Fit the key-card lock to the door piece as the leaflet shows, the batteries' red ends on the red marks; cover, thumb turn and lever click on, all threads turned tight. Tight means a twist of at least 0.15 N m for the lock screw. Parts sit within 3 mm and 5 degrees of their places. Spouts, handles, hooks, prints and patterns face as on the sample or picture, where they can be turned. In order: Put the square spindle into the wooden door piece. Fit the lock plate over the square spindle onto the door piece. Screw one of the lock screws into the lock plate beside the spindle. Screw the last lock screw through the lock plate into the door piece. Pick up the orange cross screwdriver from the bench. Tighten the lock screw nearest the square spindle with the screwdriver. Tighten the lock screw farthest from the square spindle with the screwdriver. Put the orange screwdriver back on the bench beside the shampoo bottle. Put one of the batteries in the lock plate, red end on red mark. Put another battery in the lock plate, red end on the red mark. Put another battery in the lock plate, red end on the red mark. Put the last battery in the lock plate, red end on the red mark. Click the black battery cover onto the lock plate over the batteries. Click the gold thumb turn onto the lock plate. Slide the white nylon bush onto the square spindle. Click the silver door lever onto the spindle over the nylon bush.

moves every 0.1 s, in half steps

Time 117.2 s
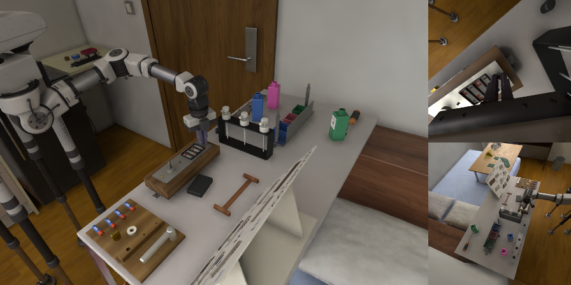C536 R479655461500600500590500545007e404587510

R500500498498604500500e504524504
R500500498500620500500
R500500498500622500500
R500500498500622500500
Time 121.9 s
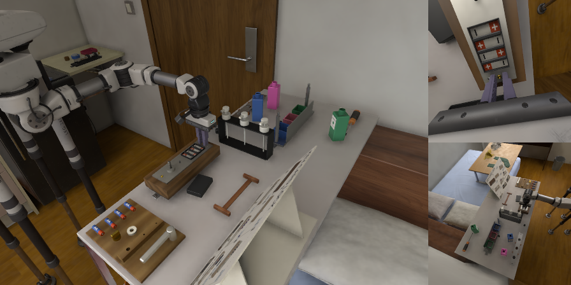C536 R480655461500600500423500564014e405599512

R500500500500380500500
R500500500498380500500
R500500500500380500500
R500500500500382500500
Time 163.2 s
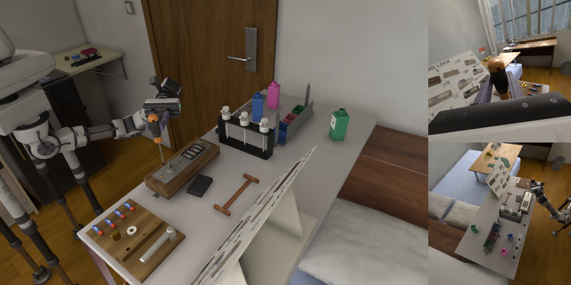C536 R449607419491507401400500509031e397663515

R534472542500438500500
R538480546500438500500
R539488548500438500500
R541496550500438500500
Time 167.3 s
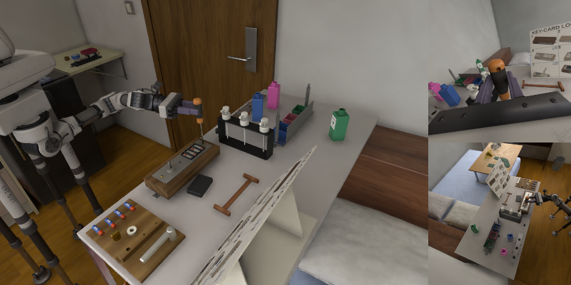C536 R480617459594507467467500405031e370645541

R500504496500534500500
R500504496502534502500
R499504494502534502500e456404514
R499504494502530502500
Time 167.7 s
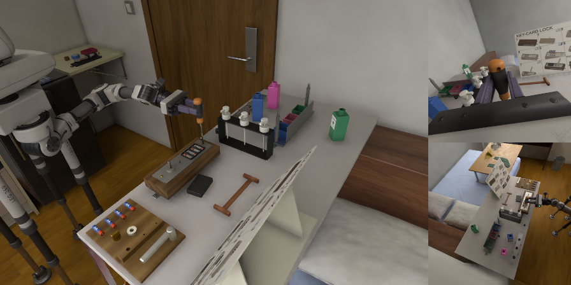C536 R480617459585507448448500415031e362636545

R498502498502522502500e470400497
R502502500502518502500e492466497
R500502500502520502500e510534501
R498502498502526500500
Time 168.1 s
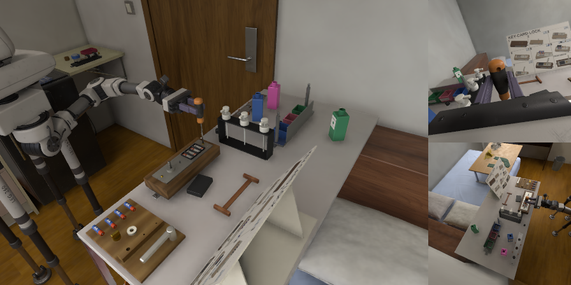C536 R481617460578507438438499421031e360628545

R496504496502532498500
R496504498500536498500
R496504498500536498500
R498504498500536498500
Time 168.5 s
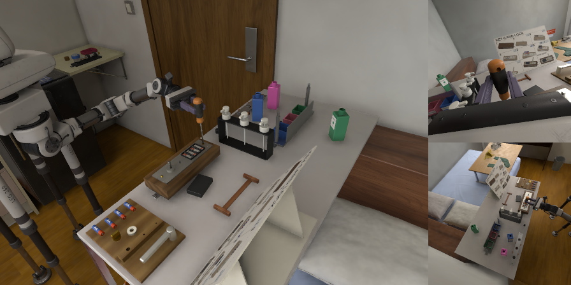C536 R480617459563508423423500436031e369651541

R498504498500534500500
R500506498500528500500
R500506496498522498500
R500506496
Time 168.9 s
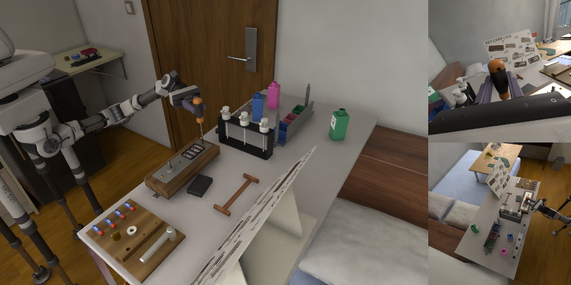C536 R480617460551507414414500449031e376657536

hold
R500506496500504500500
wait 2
R502498496500492500500
R502490496500478500500
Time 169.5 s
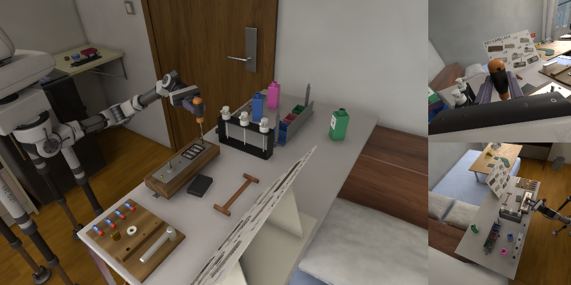C536 R480617460551507414414500449031e376657536

R504472498500462500500
R504452498500450500500
R505454494499450508500e443342530
R506474484496458520500
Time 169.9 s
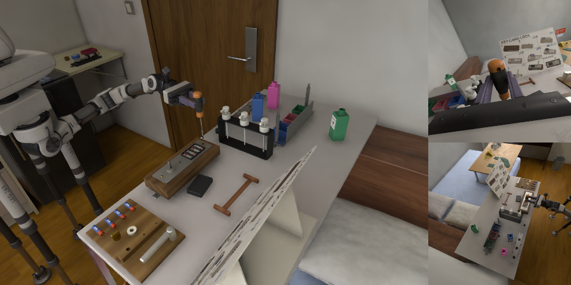C536 R481611459571508430430500429031e366637543

R510494477493466531500e468324479
R515504471492464543500e498360462
R518510466489458553500e539424454
R522520460486452561500e574468447
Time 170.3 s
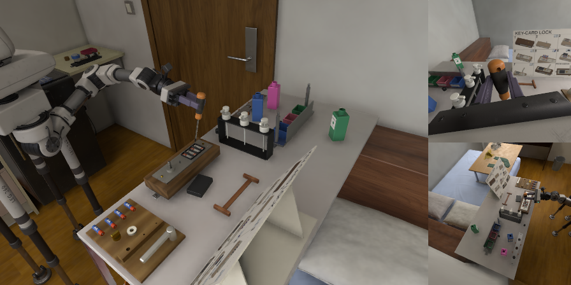C536 R483610453583528452457480412031e365610537

R520528458484452563500e595490439
R519536456484452563500e602498428
R517546451486452563500e605500414
R513556447485452565500e600496402
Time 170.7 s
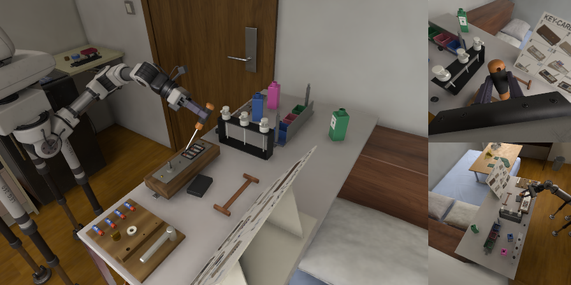C536 R487616446578556472494462408031e385609523

R512558445485452565500e589490392
R512564443488452563500e586506386
R512572437488454563500e583518378
R513584431488456561500e575526373
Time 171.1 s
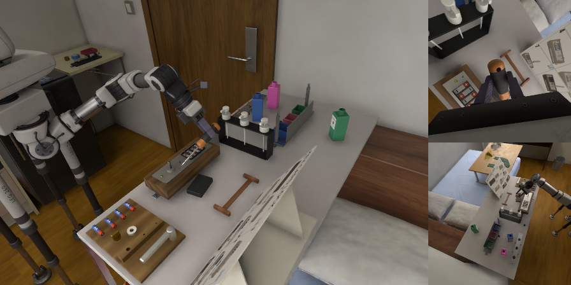C536 R490630433549587489546464419031e402610500

R513588427488456561500
R511582431489460553500
R510568443490466543500
R506544464493478527500
